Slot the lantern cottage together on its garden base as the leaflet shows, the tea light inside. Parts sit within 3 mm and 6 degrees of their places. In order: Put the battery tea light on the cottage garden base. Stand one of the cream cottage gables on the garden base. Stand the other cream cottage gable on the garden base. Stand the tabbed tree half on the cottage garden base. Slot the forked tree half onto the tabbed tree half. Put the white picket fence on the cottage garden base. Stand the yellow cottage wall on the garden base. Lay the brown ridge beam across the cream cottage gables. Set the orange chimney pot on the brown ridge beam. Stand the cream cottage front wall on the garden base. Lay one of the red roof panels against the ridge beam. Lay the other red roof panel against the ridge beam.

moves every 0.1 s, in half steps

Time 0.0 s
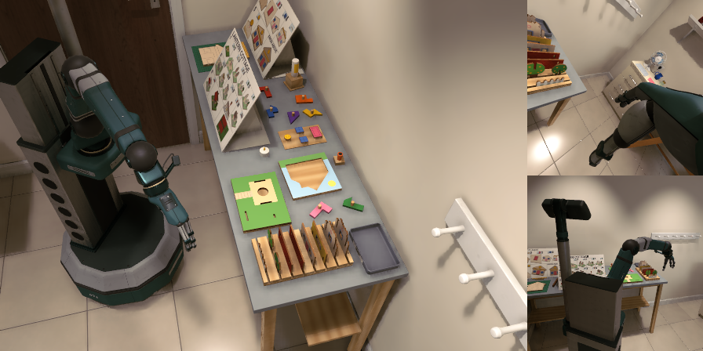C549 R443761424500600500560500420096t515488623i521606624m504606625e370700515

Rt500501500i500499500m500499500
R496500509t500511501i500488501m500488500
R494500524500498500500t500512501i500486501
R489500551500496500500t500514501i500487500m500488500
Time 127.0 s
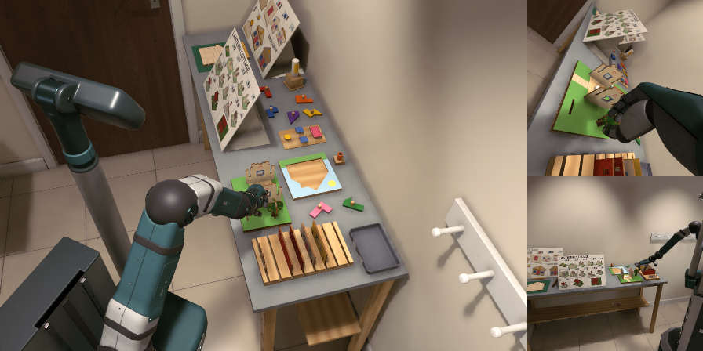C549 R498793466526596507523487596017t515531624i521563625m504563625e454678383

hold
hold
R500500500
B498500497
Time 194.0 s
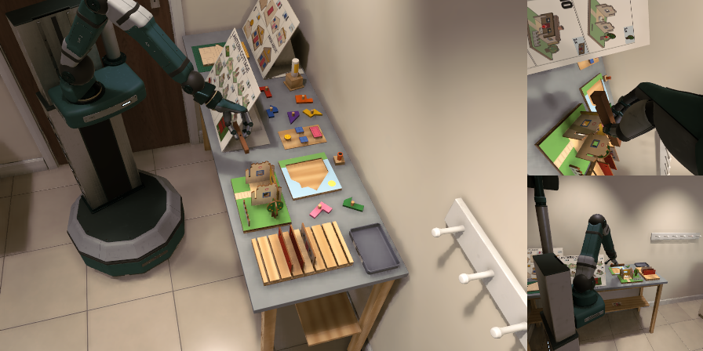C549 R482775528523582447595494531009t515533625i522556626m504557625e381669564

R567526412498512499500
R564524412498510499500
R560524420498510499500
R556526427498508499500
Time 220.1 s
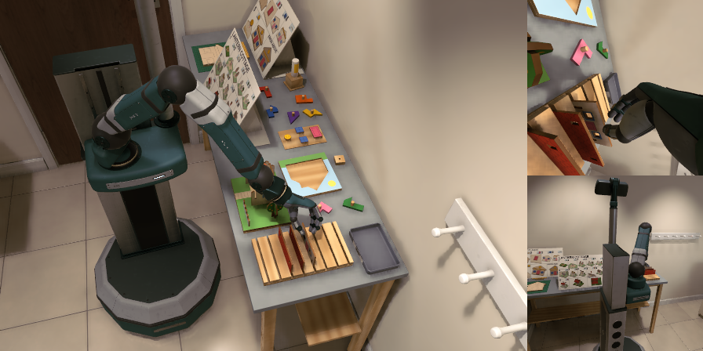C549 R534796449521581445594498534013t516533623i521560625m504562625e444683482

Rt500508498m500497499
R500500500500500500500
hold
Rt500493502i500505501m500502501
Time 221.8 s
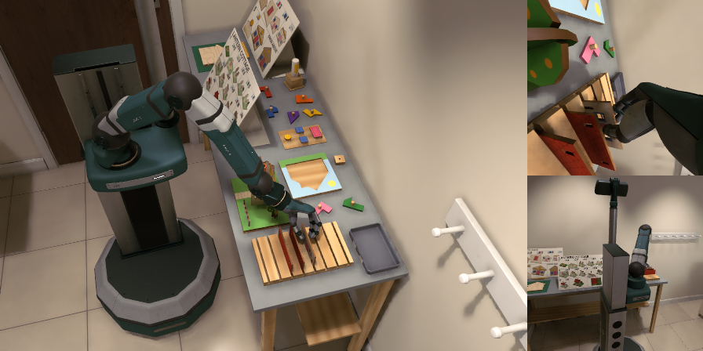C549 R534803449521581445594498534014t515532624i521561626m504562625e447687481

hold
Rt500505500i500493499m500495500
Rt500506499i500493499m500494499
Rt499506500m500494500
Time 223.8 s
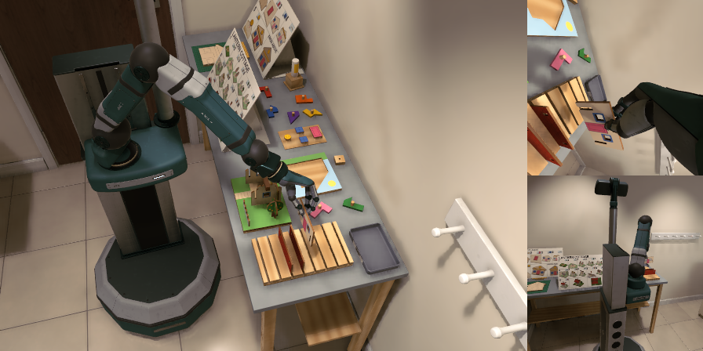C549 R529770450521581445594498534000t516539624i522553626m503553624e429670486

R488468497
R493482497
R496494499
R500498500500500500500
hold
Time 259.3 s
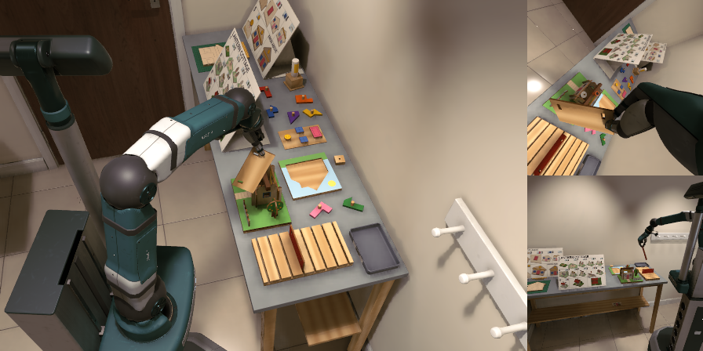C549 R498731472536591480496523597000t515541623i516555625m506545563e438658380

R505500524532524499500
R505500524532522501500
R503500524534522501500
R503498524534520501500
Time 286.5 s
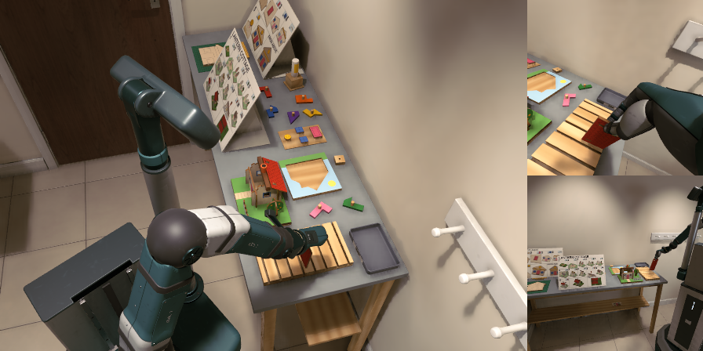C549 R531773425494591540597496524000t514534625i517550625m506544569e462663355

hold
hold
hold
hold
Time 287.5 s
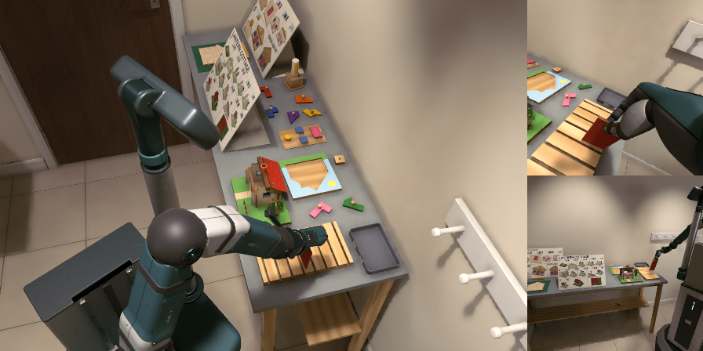C549 R531774425494591540597496524000t514534625i517550625m506544569e462663355

Rt503515495i501494497m500500498
Rt504517494i502491496m500500497
Ri502491496m500500497
Rt503515495m500500497
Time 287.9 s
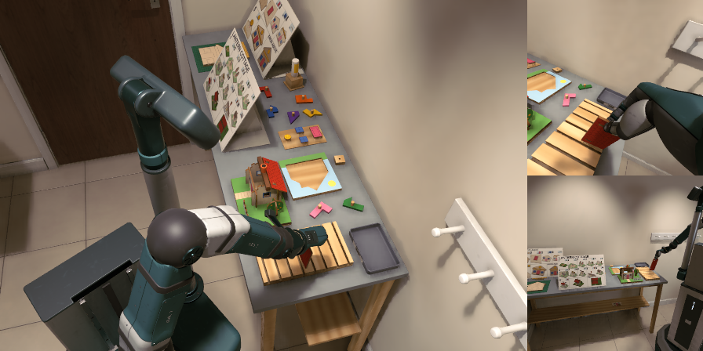C549 R531774425494591540597496524000t515536624i518550625m506544567e462663355

Ri501491496m500500497
hold
hold
Rm500501499
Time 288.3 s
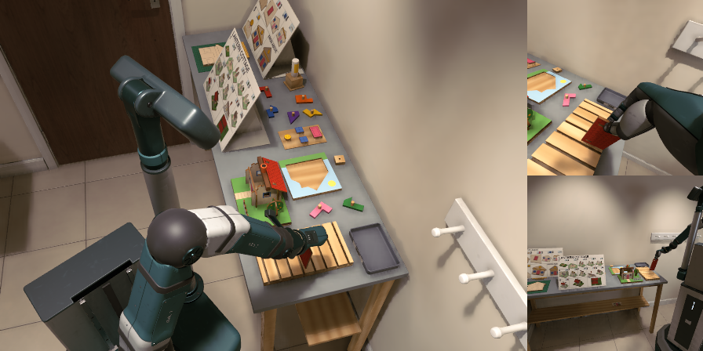C549 R531774425494591540597496524000t515536625i517550625m506544564e462663355

hold
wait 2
Rt502515494
hold
hold
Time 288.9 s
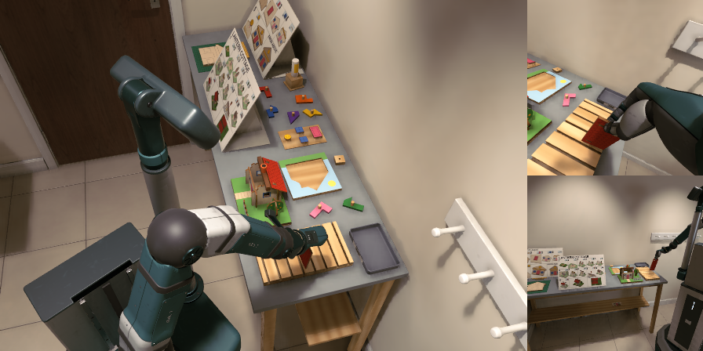C549 R531774425494591540597496524000t515535624i517549625m506545563e462663355

hold
hold
R499498501503504503500
R499500504507508504500
R499500507513514507500
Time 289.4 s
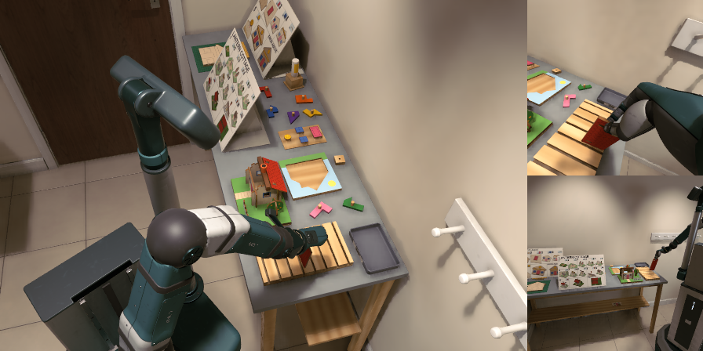C549 R531773426493590542598497521000t515535624i517549625m506545563e462663355

R499500507518518510500
R499498510523522511500
R497496511525524514500
R497498511525524514500
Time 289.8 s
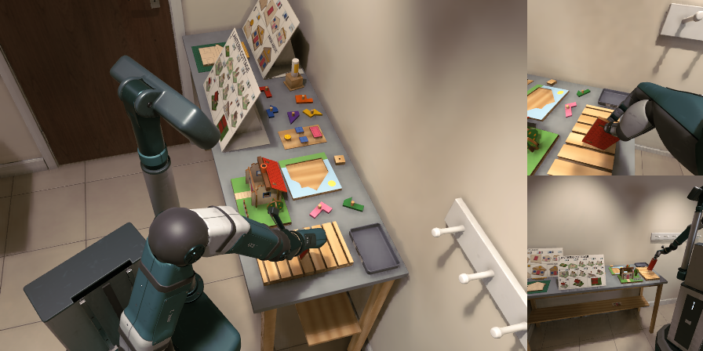C549 R530773428494582556600503506000t515535624i517549625m506545563e463663356

R497498511527524516500
R498498513527524516500
R497498514527524516500
R496500513525522517500
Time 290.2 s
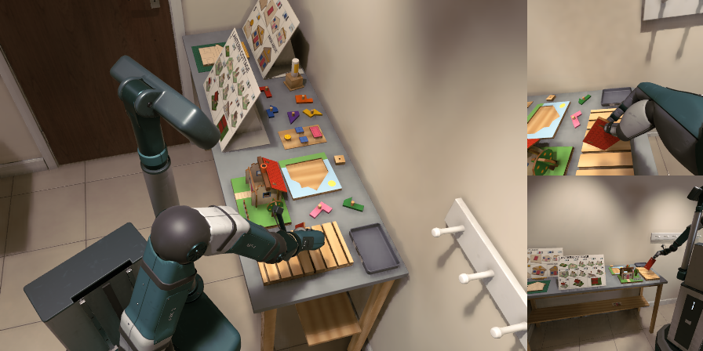C549 R530772431496569572598515491000t515535624i517549625m506545563e463664357

R496500513525522517500
R496500513528522517500
R496500513528522517500
R496498513527522519500
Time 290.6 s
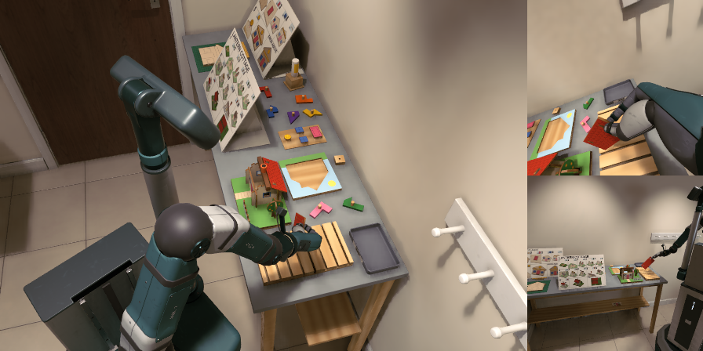C549 R529771435501554584593530480000t514535624i517549625m506545563e464665359

R497498514527520519500
R497500514527520519500
R496500516527520519500
R496498516527518519500
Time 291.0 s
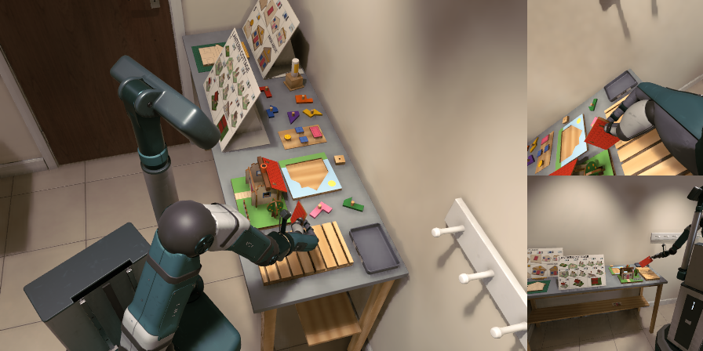C549 R529771438508538592584547474000t514535624i517549625m506545563e465666362

R494500514528518520500
R496500516528518520500
R496500516528518520500
R496498516527516521500
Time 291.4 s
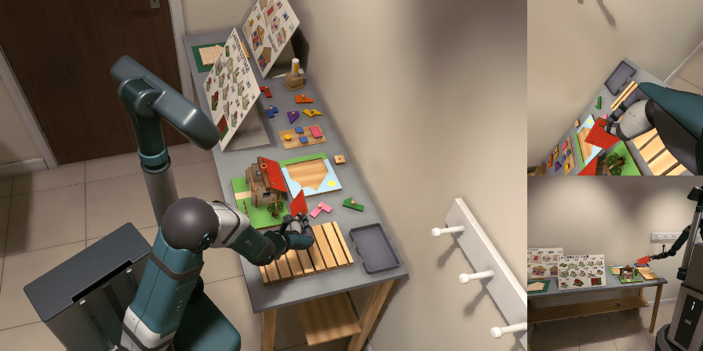C549 R528770441516520597573564475000t514535624i517549625m506545563e466667365

R496500513525516520500
R497498511521512516500
R496500510515508513500
R497498508510506510500
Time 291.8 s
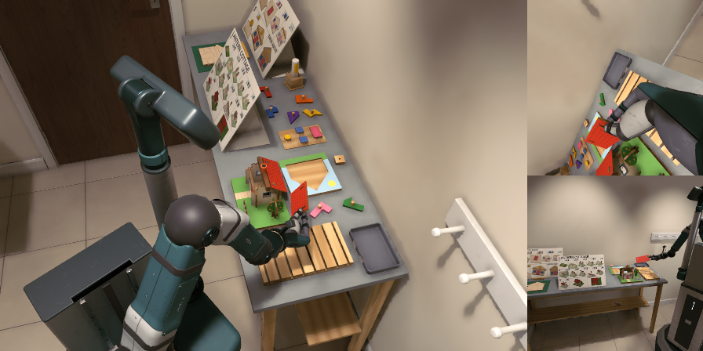C549 R528769444523508597562575479000t514535624i517549625m506545563e467669367

R499500504506504506500
hold
hold
hold
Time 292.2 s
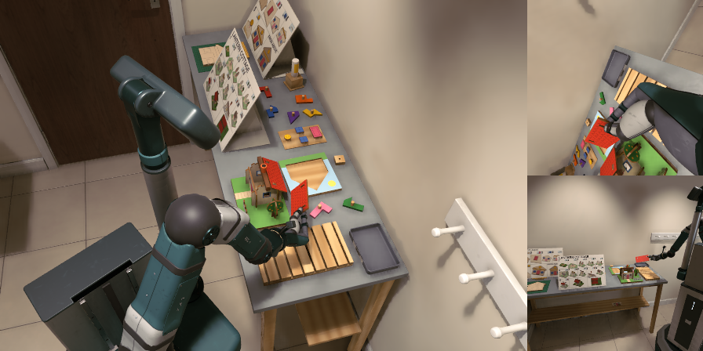C549 R528769444525506597560577480000t514535624i517549625m506545563e467669367

hold
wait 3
B504500503
B516500510
B529501519
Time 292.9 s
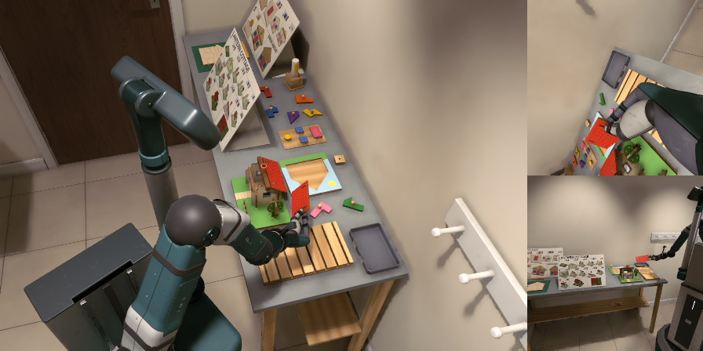C549 R530769443525506597560577479000t514535624i517549625m506545563e469669366

B534501528
R500498500501500501500 B526501525
B512501519
B502501520
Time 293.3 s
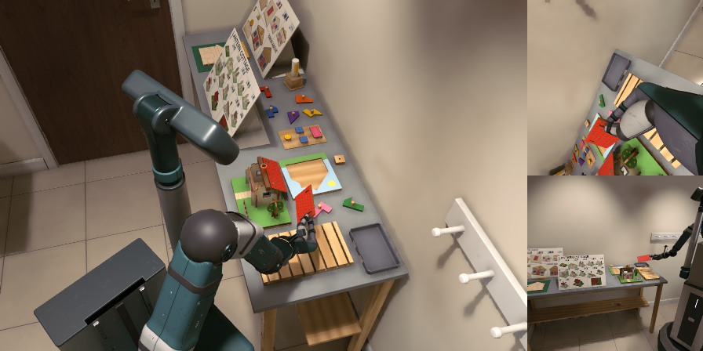C549 R532769440520506598560578483000t514535624i517549625m506545563e474669360

B499501527
B500501540
B500501554
R497500500 B500501565
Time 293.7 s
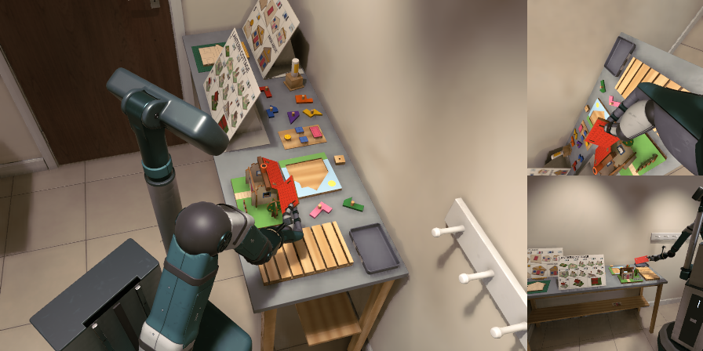C549 R519769450509506599562578490000t514535624i517549625m506545563e471669364

B500501571
B500501572
R500500500 B501501568
B501501559
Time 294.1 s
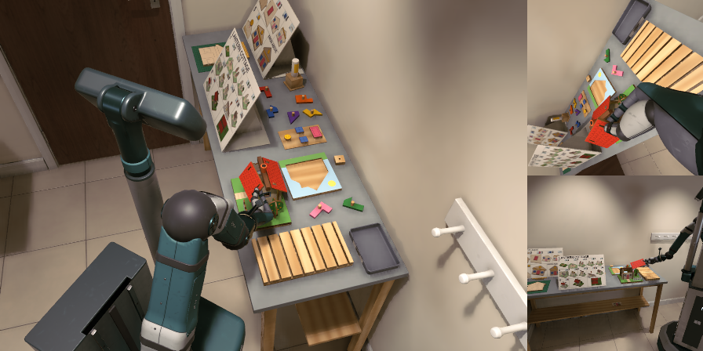C549 R494769464488506599563578503000t514535624i517549625m506545563e465669371

B501501546
B500501531
R502500499 B500501515
R504500499
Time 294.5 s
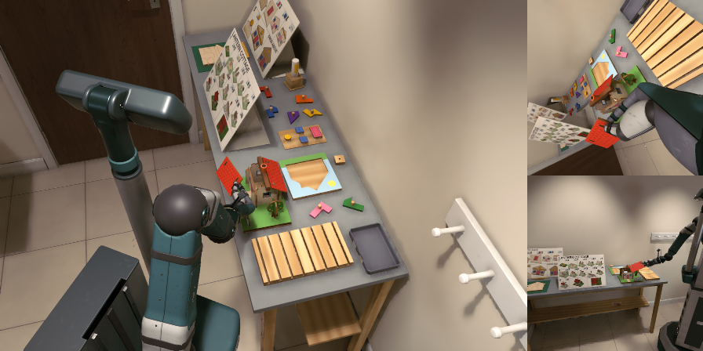C549 R481769469479506598562578509000t514535624i517549625m506545563e461669373

hold
R499498498
hold
hold
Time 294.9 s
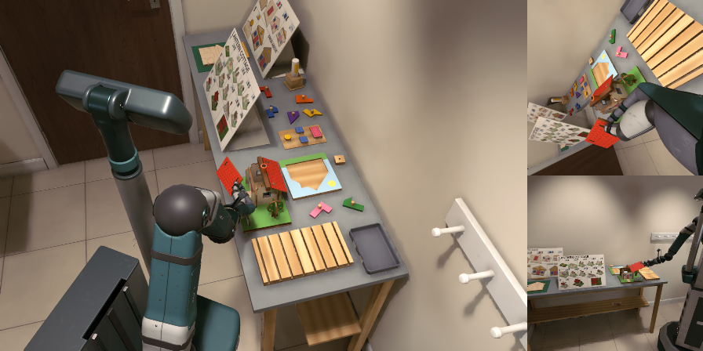C549 R481769469479506598562578509000t514535624i517549625m506545563e461669373

hold
R504508505501502504500 B500500500
R508518512504506507500
R515532520506510513500
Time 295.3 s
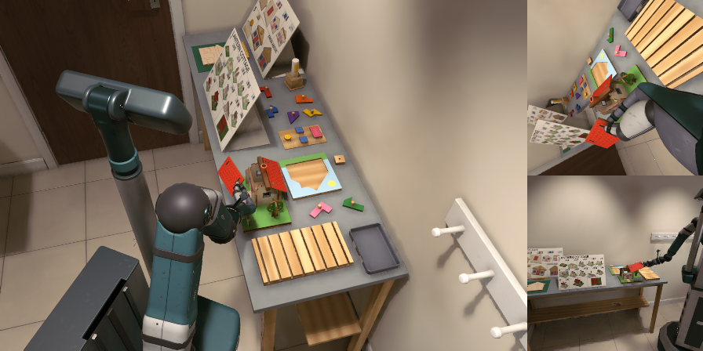C549 R483772471481503598560580509000t514535624i517549625m506545563e462670375

R519542527508514518500
R525552532512516524500
R529558537512518525500
R529558537512516525500
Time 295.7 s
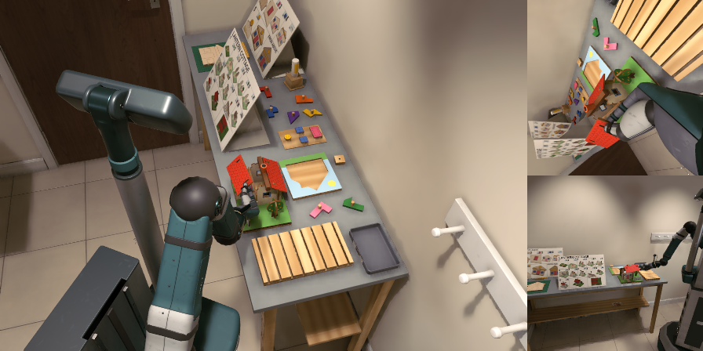C549 R488782478493494600547588509000t514535624i517549625m506545563e466680387

R527554533511514522500
R524548524509512516500
R524540517505508509500
R520530508501506504500
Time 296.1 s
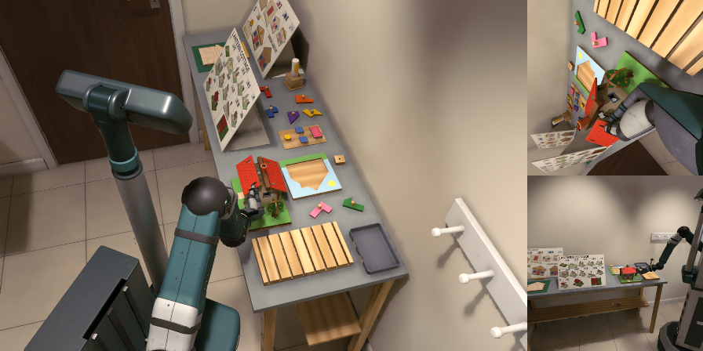C549 R493792483501488599538592511000t514535624i517549625m506545563e469690396

R514518504
R506508500
hold
hold
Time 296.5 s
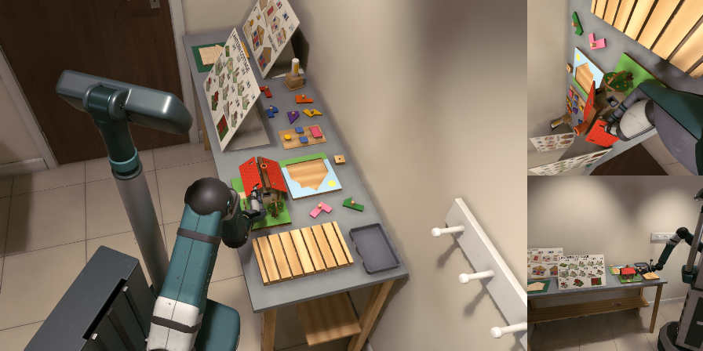C549 R495793483502488599538592510000t514535624i517549625m506545563e470692397

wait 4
R500500500
R502502499
R503504501
R503504501
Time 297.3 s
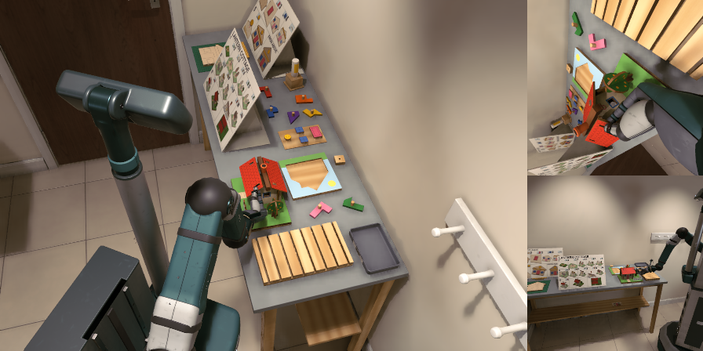C549 R495794484502488599538592510000t514535624i517549625m506545563e470693397

hold
R502502499
R504504499
hold
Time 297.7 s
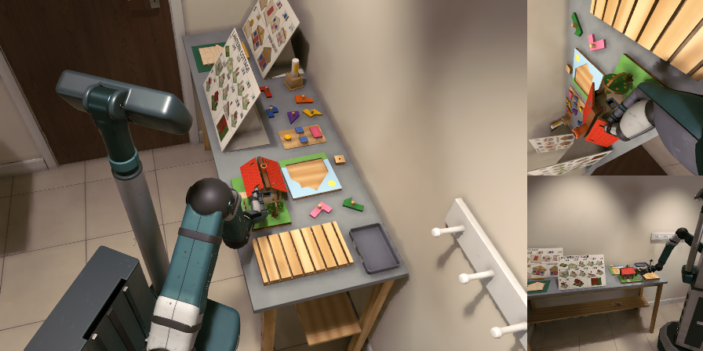C549 R496795484502488599539592510000t514535624i517549625m506545563e471693398

R502502499
R500500500
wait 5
R500500500502500499500
hold
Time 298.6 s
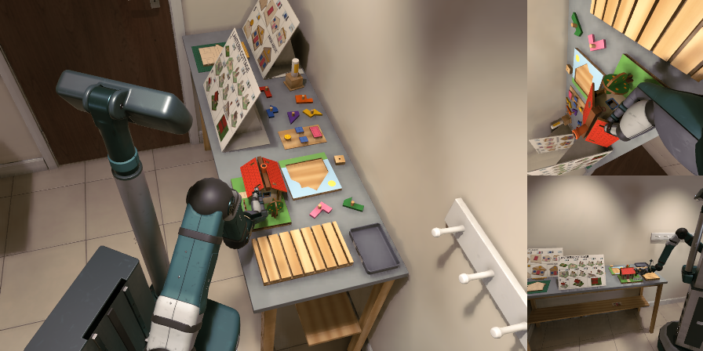C549 R496795484502488599539592510000t514535624i517549625m506545563e471694398

R502502499
R502502499
hold
R501502502
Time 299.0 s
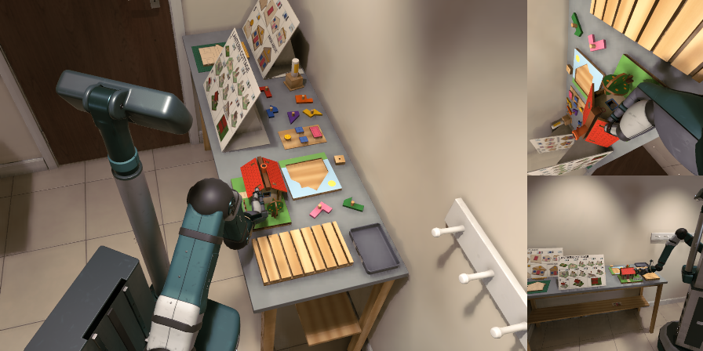C549 R496795484503487599539592511000t514535624i517549625m506545563e471694398

hold
R500500500
hold
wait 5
Rt502508498i501495499
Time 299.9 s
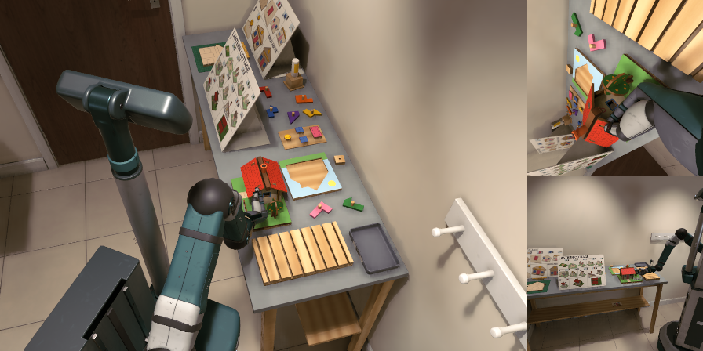C549 R496795484503487599539592511000t514535624i517550625m506545563e471694398

Rt500499500i500501500
Rt500498500i500502500
Rt500496500i499503501
Rt500492500i498511501m500499503
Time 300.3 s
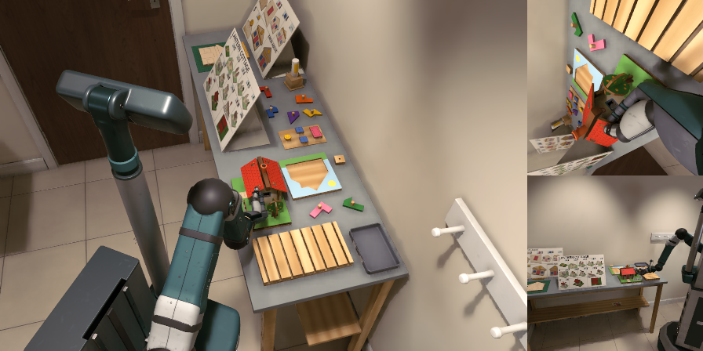C549 R496795484503487599539592511002t514532624i516554626m506545563e471694398

Rt501494500i499510500m500499506
Rt501500500i499508500m500498507
Rt501505500i500504499m500500506
Ri500500499m500500505
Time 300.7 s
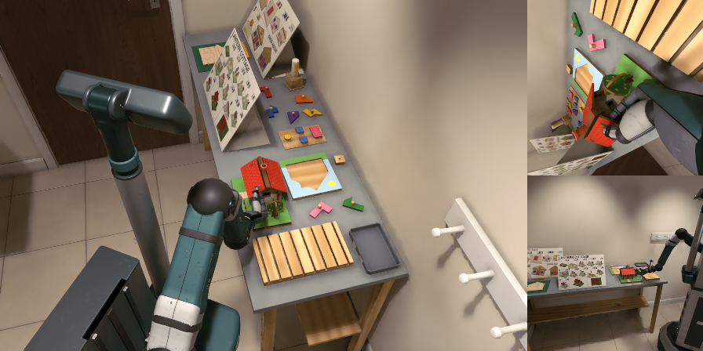C549 R496795484503487599539592511007t515531624i515563626m506543571e471694399

Rm500500502
Rm500500502
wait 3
R500500494
R501502483
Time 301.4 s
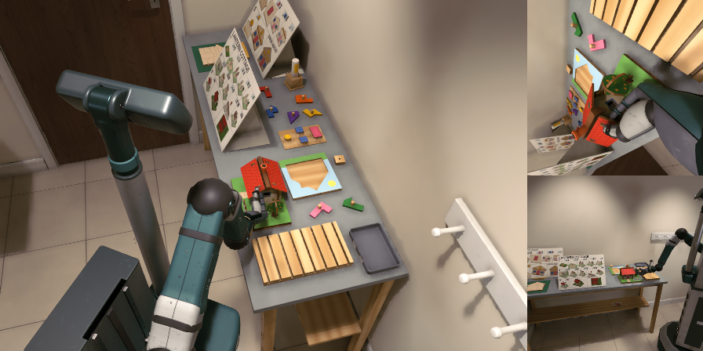C549 R496795484503487599539592511004t515533624i516561626m506544574e471694398

R502498472499502498500
R504492467
R506480467499502498500
R506464467
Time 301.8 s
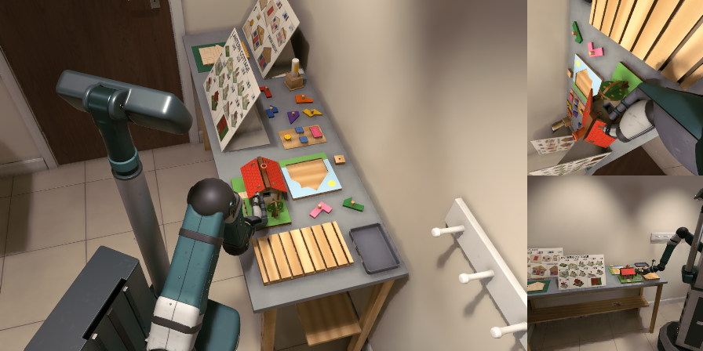C549 R497794477504488599540591510004t515533624i516561626m506544574e472691396

R505460469499502498500
R503470478
R503484489
R501492497
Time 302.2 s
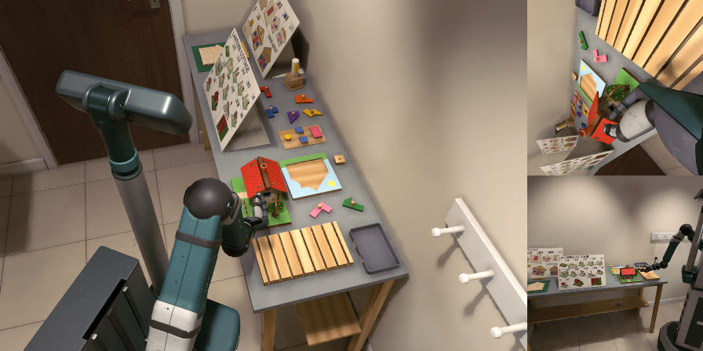C549 R498788473504488599541591509004t515533624i516561626m506544574e471685391

hold
hold
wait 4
R496492489t500488500i499512500
R491480473t500477500i499523500
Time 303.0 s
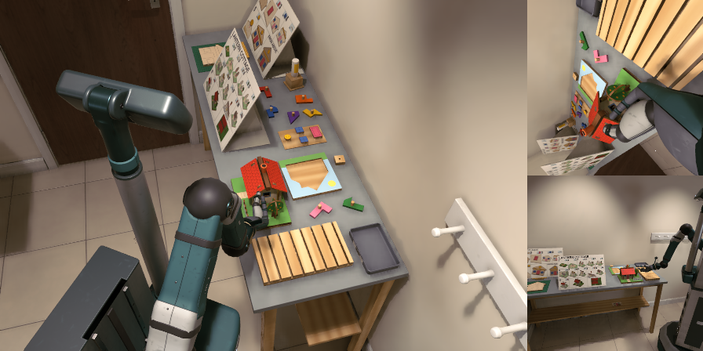C549 R497787472504488599541591509008t515530624i515564626m506544574e471684390

R485464454t500479500
R481456441
R481456441
R484462450
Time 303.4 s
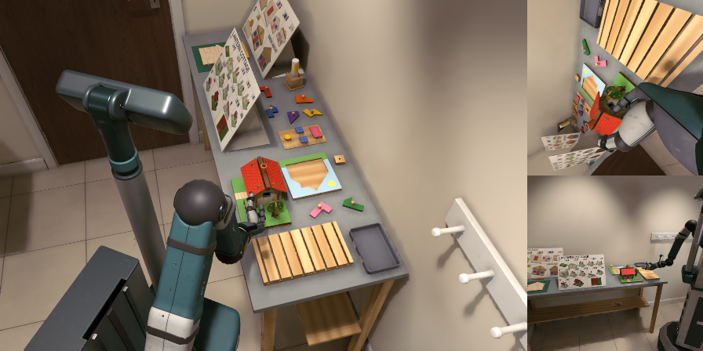C549 R494779461505488599541591509038t515510624i515584626m506544574e468676382

R487474466
R491484480
R497494490
hold
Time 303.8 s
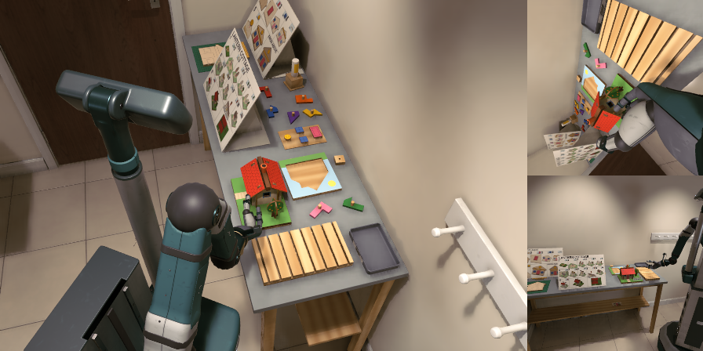C549 R492775456505488599541591509039t515509624i515584626m506544574e466672377

R500500500
hold
hold
hold
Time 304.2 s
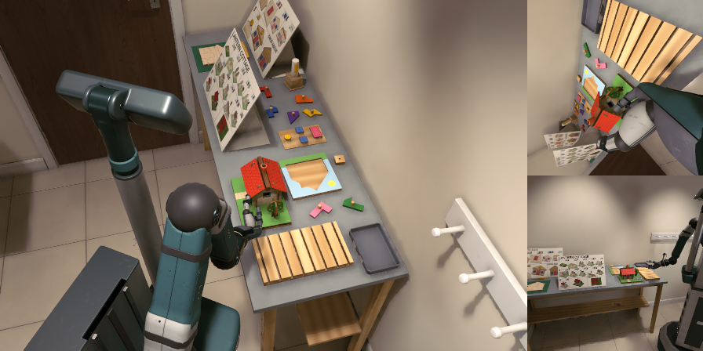C549 R492775456505488599541591509039t515509624i515584626m506544574e466672377

hold
hold
hold
hold
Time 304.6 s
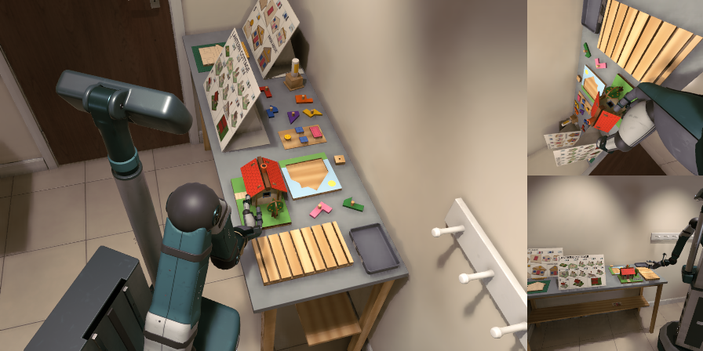C549 R492775456505488599541591509039t515509624i515584626m506544574e466672377

done
